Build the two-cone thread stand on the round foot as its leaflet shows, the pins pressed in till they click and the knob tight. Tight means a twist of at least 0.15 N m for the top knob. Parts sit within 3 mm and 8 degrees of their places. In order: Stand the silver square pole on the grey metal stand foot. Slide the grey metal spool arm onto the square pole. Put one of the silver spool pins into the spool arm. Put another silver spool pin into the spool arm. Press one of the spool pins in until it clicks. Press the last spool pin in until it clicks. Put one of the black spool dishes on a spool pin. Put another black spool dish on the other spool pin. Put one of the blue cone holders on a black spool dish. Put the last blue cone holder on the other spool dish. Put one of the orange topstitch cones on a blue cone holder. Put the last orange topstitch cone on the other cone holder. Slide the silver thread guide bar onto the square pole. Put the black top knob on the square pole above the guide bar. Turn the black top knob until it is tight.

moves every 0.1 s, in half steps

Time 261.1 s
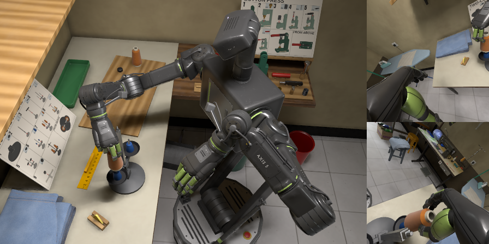C549 R447756436500600500545500411035t515520624i525570626m506572626r490543556l478541551e456750512 L517718385500600501589499546096t515512623i521394624m504394625r487393622l472396602e590705352

R491528505499500502500
R493542506t502515497
R499546506
R500550504
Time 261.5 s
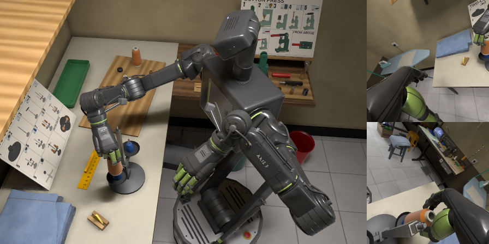C549 R445764436499600500545500411035t515520624i525570626m506571626r490543556l478541551e457755514 L517718385500600501589499546096t515512623i521394624m504394625r487393622l472396602e590705352

R501548503
R501540503
R501530503
R503520499502500501500
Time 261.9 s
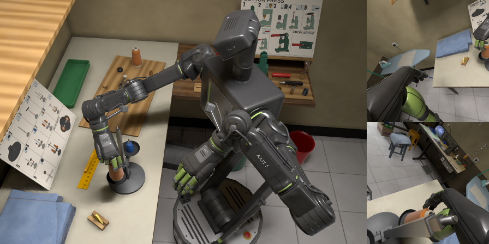C549 R445775436499600500545500411035t515520624i525570626m506571626r490543556l478541551e459760516 L517718385500600501589499546096t515512623i521394624m504394625r487393622l472396602e590705352

R503512497504500500500
R502504495506500501500
R503502493506500501500
R503502493506500501500
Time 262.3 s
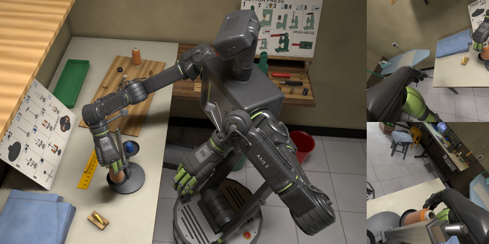C549 R446776434499600505545505411035t515520624i525570626m506571626r490543556l478541551e459759514 L517718385500600501589499546096t515512623i521394624m504394625r487393622l472396602e590705352

R502504495504500500500t501512498i499495499m500494499
R501502498503500499500t500504500i500498500m500498500
Rt500499500i500501500m500501500
Rt500497500i500503500m500503500
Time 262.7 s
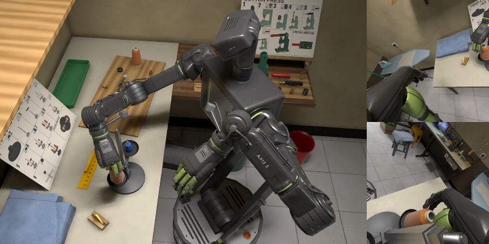C549 R446777434499600507545506411038t515518625i525571626m506573626r490543556l478541551e459759512 L517718385500600501589499546096t515512623i521394624m504394625r487393622l472396602e590705352

Rt500495500i500505500m500505500
Rt500491499i499512499m500510499r500500503l500500503
Rt500495500i499509500m500507500r500499504l500499503
Rt500498500i499505500m500503500r500498507l501498506
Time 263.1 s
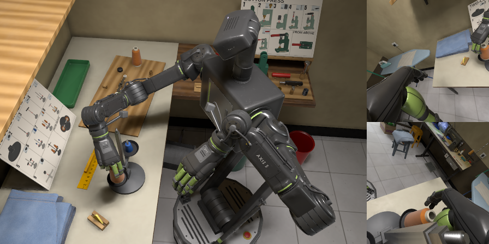C549 R446777434499600507545506411055t515511624i524581625m507581625r490542559l478541553e459759512 L517718385500600501589499546096t515512623i521394624m504394625r487393622l472396602e590705352

hold
Rt500501500r500501503l500500503
Rr500500502l500500502
Ri500499500r500500502
hold
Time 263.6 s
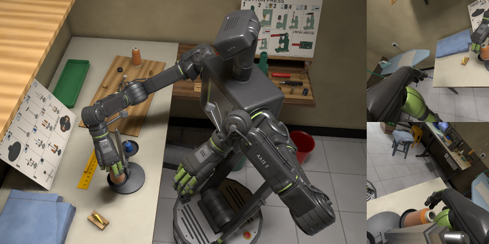C549 R446777434499600507545506411054t515512624i524581626m507581626r490541565l479539559e459759512 L517718385500600501589499546096t515512623i521394624m504394625r487393622l472396602e590705352

R501494503r500499501l500500501
R502474501r500499501
R500448500
R497422503500502500500
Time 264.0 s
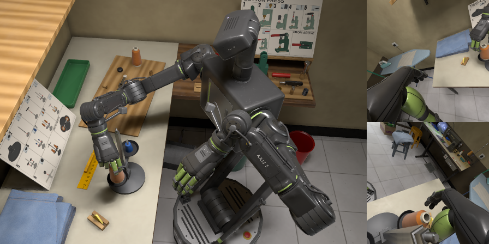C549 R446769433499600507545506411054t515512624i524581626m507581626r490540566l478539560e458756511 L517718385500600501589499546096t515512623i521394624m504394625r487393622l472396602e590705352

R492406514500504500500
R481408537500512500500
R468424565499520502500t500498500i500502500m500502500e479460546
R460454587499526502500e484478574
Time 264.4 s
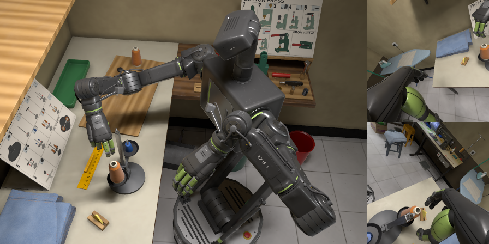C549 R441753440499600507537506407054t515512624i524581626m507582626r490540566l478539560e454746514 L517718385500600501589499546096t515512623i521394624m504394625r487393622l472396602e590705352

R457482599500528500500e493498583
R456500603498528499500e502510587
R456506601498528499500
R456510601499530502500
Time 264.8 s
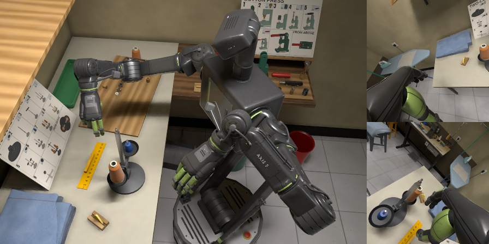C549 R430752465500600505514505401057t515511624i524583626m507583626r490540566l478539560e454747534 L517718385500600501589499546096t515512623i521394624m504394625r487393622l472396602e590705352

R458510602499530502500
R464510604500528500500
R467510606500528500500
R472512606499528502500
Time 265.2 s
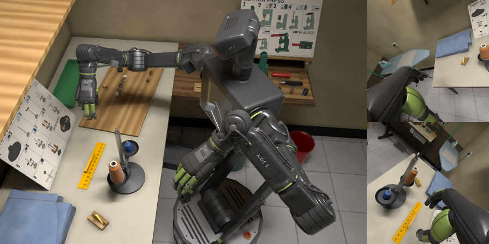C549 R422754484501600505494505400057t515511624i524583626m507583626r490540566l478539560e459749552 L517718385500600501589499546096t515512623i521394624m504394625r487393622l472396602e591705352

R477514608499528502500
R485516610502526501500
R490516610502526501500
R497518608500526500500
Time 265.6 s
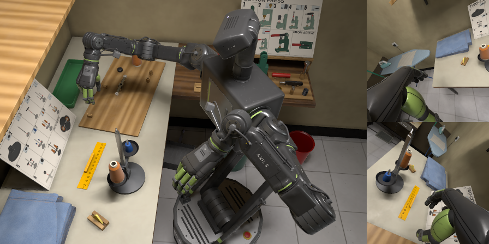C549 R418758511501600504471504404057t515511624i524583626m507583626r490540566l478539560e468748571 L517718385500600501589499546096t515512623i521394624m504394625r487393622l472396602e590705352

R502518606500524500500
R507516591499520502500
R510512570499516502500e557456563
R509512561500514500500e548460548
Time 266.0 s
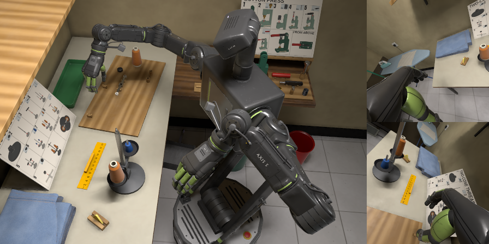C549 R418762529501600503458503409057t515511624i524583626m507583626r490540566l478539560e482741588 L517718386500600501589499546096t515512623i521394624m504394625r487393622l472396602e590705352

R512512560500512500500e541494530
R514514566500514500500e538538513
R519516570501516498500
R521516580500516500500
